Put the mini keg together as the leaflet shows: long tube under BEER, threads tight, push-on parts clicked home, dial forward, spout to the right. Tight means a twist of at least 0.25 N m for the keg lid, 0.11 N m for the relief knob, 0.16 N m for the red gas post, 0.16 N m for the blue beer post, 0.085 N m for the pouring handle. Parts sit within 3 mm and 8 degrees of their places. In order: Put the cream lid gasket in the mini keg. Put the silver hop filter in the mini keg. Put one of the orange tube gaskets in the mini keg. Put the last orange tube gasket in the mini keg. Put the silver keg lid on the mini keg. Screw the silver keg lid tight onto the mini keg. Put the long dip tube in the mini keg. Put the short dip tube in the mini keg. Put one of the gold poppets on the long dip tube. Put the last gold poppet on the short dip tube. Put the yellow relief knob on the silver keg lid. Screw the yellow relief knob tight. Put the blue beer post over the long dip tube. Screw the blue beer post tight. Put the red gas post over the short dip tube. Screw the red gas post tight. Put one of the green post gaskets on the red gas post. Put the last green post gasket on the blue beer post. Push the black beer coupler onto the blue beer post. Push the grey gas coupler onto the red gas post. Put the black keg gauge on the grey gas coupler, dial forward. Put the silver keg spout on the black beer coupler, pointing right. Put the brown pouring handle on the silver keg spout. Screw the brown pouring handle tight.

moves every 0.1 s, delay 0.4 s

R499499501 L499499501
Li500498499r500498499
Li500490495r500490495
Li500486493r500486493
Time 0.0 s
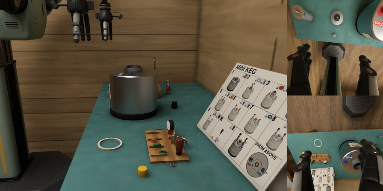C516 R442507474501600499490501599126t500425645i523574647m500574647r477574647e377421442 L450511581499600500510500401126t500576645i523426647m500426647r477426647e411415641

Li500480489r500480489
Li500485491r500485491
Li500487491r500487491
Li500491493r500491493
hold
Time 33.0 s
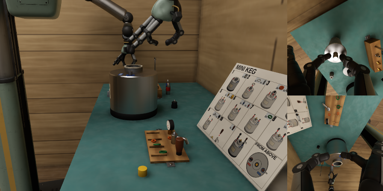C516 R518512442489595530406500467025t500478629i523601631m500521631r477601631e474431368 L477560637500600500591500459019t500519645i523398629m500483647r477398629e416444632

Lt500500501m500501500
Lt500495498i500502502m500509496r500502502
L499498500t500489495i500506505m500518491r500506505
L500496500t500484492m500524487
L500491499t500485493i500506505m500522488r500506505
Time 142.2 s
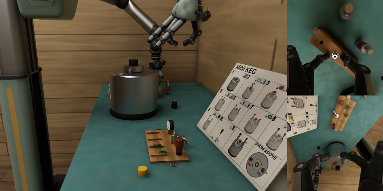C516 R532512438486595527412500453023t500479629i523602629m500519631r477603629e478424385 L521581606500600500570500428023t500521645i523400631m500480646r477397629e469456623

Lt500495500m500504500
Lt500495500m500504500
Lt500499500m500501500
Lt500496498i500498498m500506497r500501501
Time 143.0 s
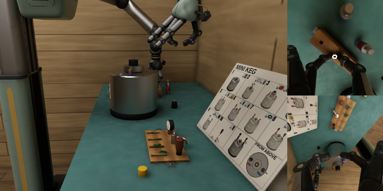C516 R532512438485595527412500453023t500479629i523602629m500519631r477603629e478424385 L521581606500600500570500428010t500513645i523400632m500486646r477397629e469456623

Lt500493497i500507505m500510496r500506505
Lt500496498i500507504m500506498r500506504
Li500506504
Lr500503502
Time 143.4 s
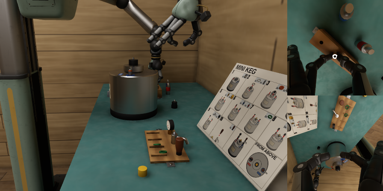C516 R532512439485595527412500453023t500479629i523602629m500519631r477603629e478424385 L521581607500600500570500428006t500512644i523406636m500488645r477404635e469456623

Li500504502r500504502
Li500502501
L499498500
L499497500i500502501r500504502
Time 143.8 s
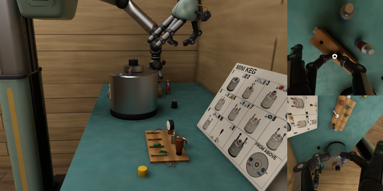C516 R532512438485595527412500453023t500479629i523602629m500519631r477603629e478424385 L521581607500600500570500428007t500512644i523416642m500487646r477413641e469456623

L499493500
L499488500r500504502
L499484500
L498482500
L499481500
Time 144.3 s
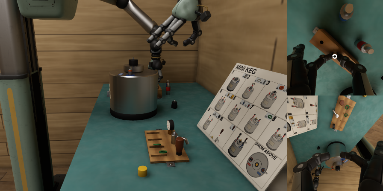C516 R532512438485595527412500453023t500479629i523602629m500519631r477603629e478424385 L521580606500600500570500428007t500512644i523417643m500487646r477416642e469456623

L499483499
L499488500
hold
L499498500
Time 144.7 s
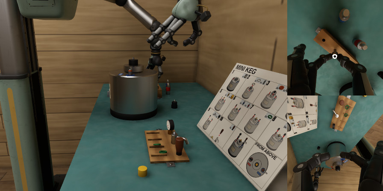C516 R532512439485595527412500453023t500479629i523602629m500519631r477603629e478424385 L521572606500600500570500428007t500512644i523418643m500487646r477418643e467451626

hold
hold
L498493497
L496486493
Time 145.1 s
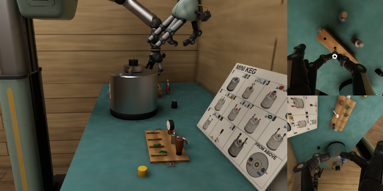C516 R532512438485595527412500453023t500479629i523602629m500519631r477603629e478424385 L521570607500600500570500428007t500512644i523418643m500487646r477418643e466450626

L492479482500496500500e500489501
R498499500 L486476470500493501500e503488499
Re503500503 L484473463501492501500t500495498i500501500m500508497r500502501e503488498
L483472460501491501500e505490496
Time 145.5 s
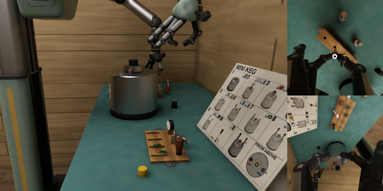C516 R532512439485595527412500453023t500479629i523602629m500519631r477603629e479424385 L521567605500600500570500428007t500512644i523418643m500487646r477418643e466448627

L483472459501491500500t500494498i500502501m500509496r500503501e506489494
L483472459501492500500t500493498i500503501m500511496
L483472459500492501500t500492497m500513495
L484472460500491501500t500491496m500515494
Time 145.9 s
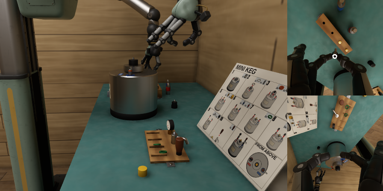C516 R532512439485595527412500453023t500479629i523602629m500519631r477603629e479423385 L514555590499600501578501438007t500512644i523419644m500487646r477419644e466443627

L483472460501491501500t500489496m500516493
L483472460501492501500t500489495m500517492r500501501e518484479
L483471460500492501500e518476476
L483472460500491502500t500489495e518470472
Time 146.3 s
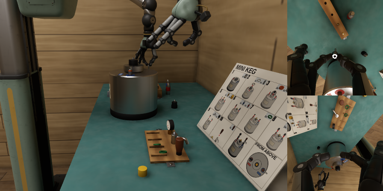C516 R532512439485595527412500453023t500479629i523602629m500519631r477603629e479423385 L507543572499600502586502448006t500512644i523422645m500488646r477422645e470438624

L483472460501491502500e518469468
L483473462501491501500e515470467
L485477466500492501500e511473469
L488484474500493501500e508483477
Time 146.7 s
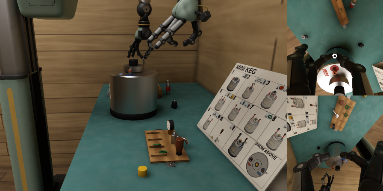C516 R532512438485595527412500453023t500479629i523602629m500519631r477603629e479423385 L499529552497600504592504462005t500511644i523422645m500489645r477422645e477428613

L491496482
L494508490t500491496m500514494
L497513496t500495498i500501501m500508497
L499513500t500497499i500499500m500506498r500499499
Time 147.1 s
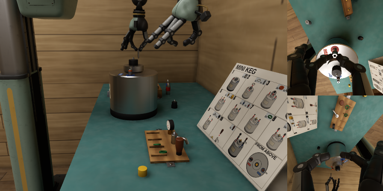C516 R532512438485595527412500453023t500479629i523602629m500519631r477603629e479423385 L494521538496600505596505472004t500511644i523422645m500489645r477423645e482417601

L499507501
Li500498499r500498499
hold
hold
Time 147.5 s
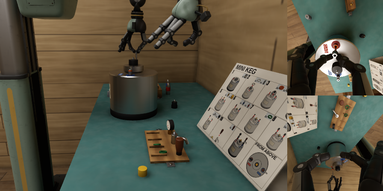C516 R532512438485595527412500453023t500479629i523602629m500519631r477603629e479423385 L493526536495600504596506472005t500511644i523422645m500488646r477422645e485420597

hold
L499500501
hold
L499500501500499500500
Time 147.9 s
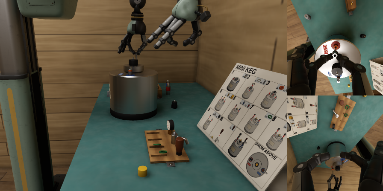C516 R532512438486595527412500453023t500479629i523602629m500519631r477603629e479423385 L493526536496600504596505472005t500512644i523420644m500488646r477420644e485420597

L499500502
hold
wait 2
L498503500
L498506499
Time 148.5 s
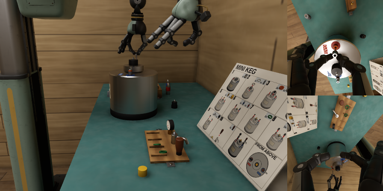C516 R532512438485595527412500453023t500479629i523602629m500519631r477603629e479423385 L493527537495600504596505473005t500512644i523420644m500488646r477420644e485420598

L499507500
L499506500
L498505501
L497504501501500499500
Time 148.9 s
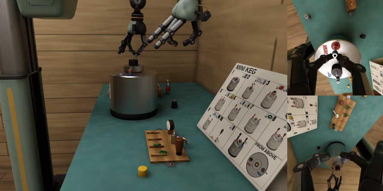C516 R532512438485595527412500453023t500479629i523602629m500519631r477603629e479423385 L493528536495600504596506473005t500512644i523420644m500488646r477420644e486421597

L498503501
L498503501
L499502501
hold
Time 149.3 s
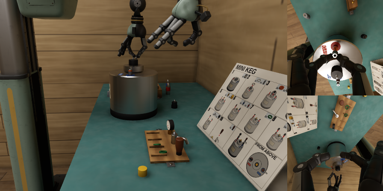C516 R532512438485595527412500453023t500479629i523602629m500519631r477603629e479423385 L493530536496600504596505473005t500512644i523420644m500488646r477420644e486423596

hold
hold
L498503501
L499508501
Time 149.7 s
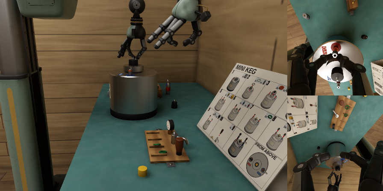C516 R532512438485595527412500453023t500479629i523602629m500519631r477603629e479423385 L493532536496600505596505473005t500512644i523420644m500488646r477420644e487424596

L499511501
L499511500
L499509500
L499507501
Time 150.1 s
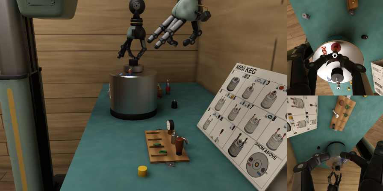C516 R532512438486595527412500453023t500479629i523602629m500519631r477603629e479423385 L493534536496600505596505473005t500512644i523420644m500488646r477420644e487425596

L498504501
hold
hold
L499500501t500498499m500503499
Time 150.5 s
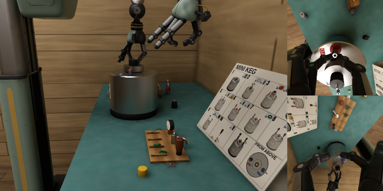C516 R532512438485595527412500453023t500479629i523602629m500519631r477603629e479423385 L493538536496600505596505473005t500512644i523420644m500488646r477420644e488428595

Lt500499500m500501500
Lt500501500m500499500
hold
Lt500501500m500499500
Lt500502500m500499500
Lt500506500i500499499m500495500r500499499
Lt500510500i500488493m500492500r500488493
Lt500508500i500484490r500484491
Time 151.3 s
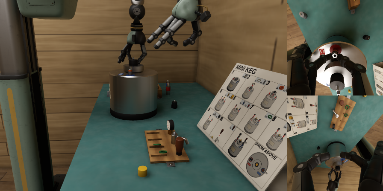C516 R532512438485595527412500453023t500479629i523602629m500519631r477603629e479423385 L492538536496600505596505473008t500513645i523420644m500487646r477420644e488428595

Li500484490r500484490
Li500488491r500488492
Lr500492494
Li500495496
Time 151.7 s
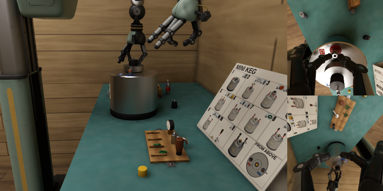C516 R532512438485595527412500453023t500479629i523602629m500519631r477603629e479423385 L492538536496600505596505473022t500520645i523411639m500481646r477411639e488428595

Lr500497498
hold
hold
L499496501i500499500
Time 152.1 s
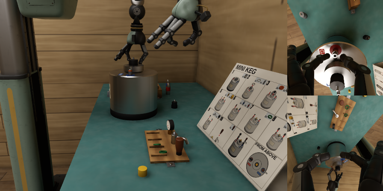C516 R532512438485595527412500453023t500479629i523602629m500519631r477603629e479423385 L492538536496600505596505473026t500522645i523400631m500479646r477399630e488428595

L499490501
L503491508e496492506
L511500520499498500500t500496499i500502501m500505499r500502501e492497516
L519510530498497499500t500499500i500499499m500500501r500499500
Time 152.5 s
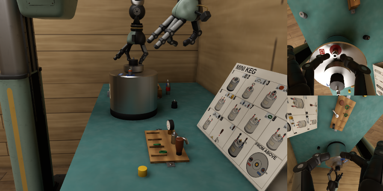C516 R532512438485595527412500453023t500479629i523602629m500519631r477603629e479423385 L493538536496600505596505473026t500522645i523397629m500479646r477398630e488428595

L522517536498496499500t500498500i500499499m500503500r500499500
L523521538499496499500t500501501m500499501
L523522538499496499500i500496497m500499500
L523521537499496498500e489517520
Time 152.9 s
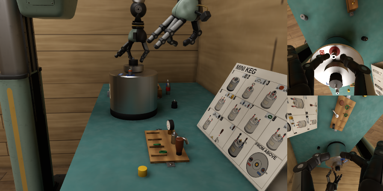C516 R532512438486595527412500453023t500479629i523602629m500519631r477603629e479423385 L498538543497600504597504475022t500521644i523400632m500481646r477399630e485427602

L523521537499496498500t500501500i500498498r500499499e489522518
L523521538499496498500r500498498
L523521537499495498500
L520520532500496498500e495520508
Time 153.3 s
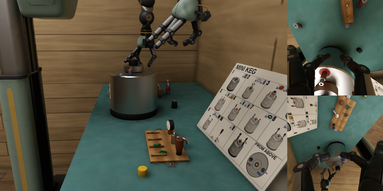C516 R532512438486595527412500453023t500479629i523602629m500519631r477603629e479423385 L508547560497600502598503481024t500522645i523398630m500480646r477399631e479434612

L515519524500497499500e497522504
L510519517499497499500e500515500
L507518511e501512498
L504519507
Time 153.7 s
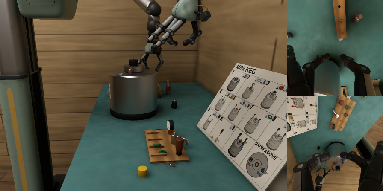C516 R532512439486595527412500453023t500479629i523602629m500519631r477603629e478424385 L519557575499600500599501488025t500522645i523398629m500479646r477399631e475442618

L502521505
L501519503
L499516501
L499510500
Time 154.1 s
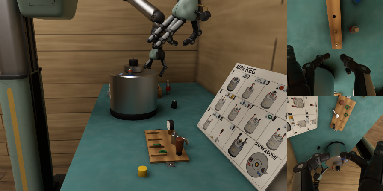C516 R532512439486595527412500453023t500479629i523602629m500519631r477603629e478424385 L522565581500600499600500490025t500522645i523398629m500479646r477399631e475448617

hold
L499500500
hold
hold
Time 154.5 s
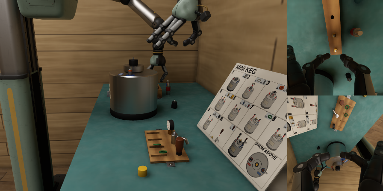C516 R532512439485595527412500453023t500479629i523602629m500519631r477603629e478424385 L523573582500600499600500490025t500522645i523398629m500479646r477399631e476453616

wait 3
L499498500
hold
hold
L499499500
hold
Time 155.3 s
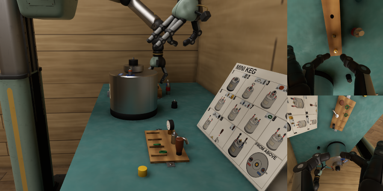C516 R532512438485595527412500453023t500479629i523602629m500519631r477603629e478424385 L523573582500600500600500490025t500522645i523398629m500479646r477399631e476453616

L499500500
L499503500
L499507500
L499512500
L500516500
L500514500
L499509500
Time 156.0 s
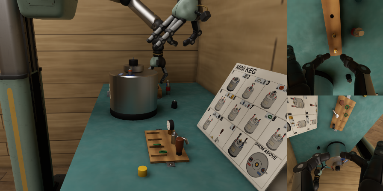C516 R532512438486595527412500453023t500479629i523602629m500519631r477603629e478424385 L523574582500600500600500490025t500522645i523398629m500479646r477399631e477454615

L499503500
hold
hold
Lt500496500m500503500r500498498
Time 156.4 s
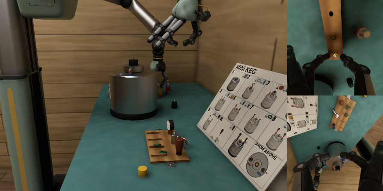C516 R532512438485595527412500453023t500479629i523602629m500519631r477603629e478424385 L523581582500600500600500490025t500522645i523398629m500479646r477399631e477458613

Lt500495500m500504500
Lt500495500m500504500
Lt500495500m500505500
Lt500495500m500504500
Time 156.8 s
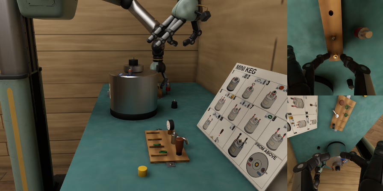C516 R532512438486595527412500453023t500479629i523602629m500519631r477603629e478424385 L523581582500600500600500490023t500521645i523398629m500481646r477400631e477458613

Lt500495500m500505500
Lt500495500m500505500
Lt500495500m500505500
Lt500498499m500503499
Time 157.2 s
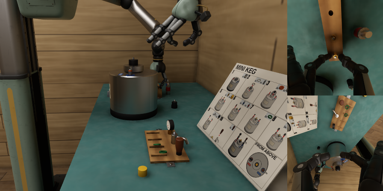C516 R532512438485595527412500453023t500479629i523602629m500519631r477603629e478424385 L523581582500600500600500490013t500516645i523398629m500485646r477400631e477458613

Lt500494497i500503503m500509496r500500499
Lt500490495i500506505m500515493r500503503
Li500506505m500516492r500506505
Lt500489496i500506505m500516493r500506505
Li500506505r500506504
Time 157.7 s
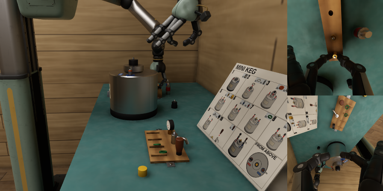C516 R532512438485595527412500453023t500479629i523602629m500519631r477603629e478424385 L523581582500600500600500490008t500513645i523398630m500488647r477400632e477458613

Li500507505r500505503
Li500506504r500504503
Lr500506504
Li500505503
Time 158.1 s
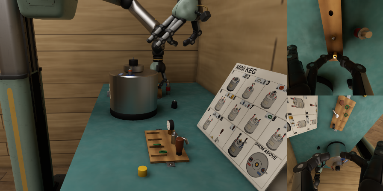C516 R532512438485595527412500453023t500479629i523602629m500519631r477603629e478424385 L523581582500600500600500490006t500512645i523405635m500488646r477408638e477458613

Li500505503r500501501
Li500505503r500500499
hold
L499497500
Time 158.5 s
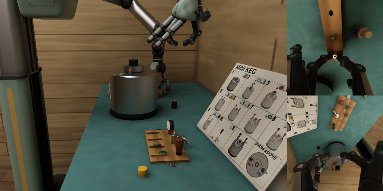C516 R532512438485595527412500453023t500479629i523602629m500519631r477603629e478424385 L523581582500600500600500490006t500512645i523411640m500488646r477414642e477458613

L499494500i500502501r500505502
L499491500r500507504
L499489500
L499488501
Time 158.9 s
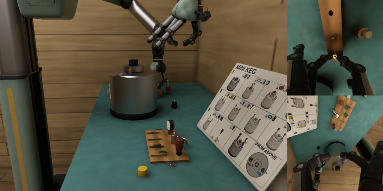C516 R532512438485595527412500453023t500479629i523602629m500519631r477603629e478424385 L523581582500600500600500490006t500512645i523416643m500488646r477415641e477457613

L499491501i500502501r500502501
L499496500
L499498500
hold
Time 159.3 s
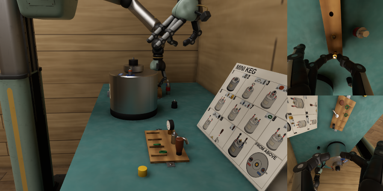C516 R532512438485595527412500453023t500479629i523602629m500519631r477603629e478424385 L523577582500600500600500490006t500512645i523417643m500488646r477421645e477455615

hold
L499492500
L499482499
L497468495e499480504
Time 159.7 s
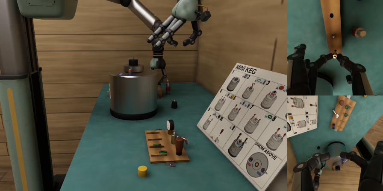C516 R532512438485595527412500453023t500479629i523602629m500519631r477603629e478424385 L523576582500600500600500490006t500512645i523419644m500488646r477422645e477454615

L494458489
L491454480500499501500
L487457472
L485463465500498501500
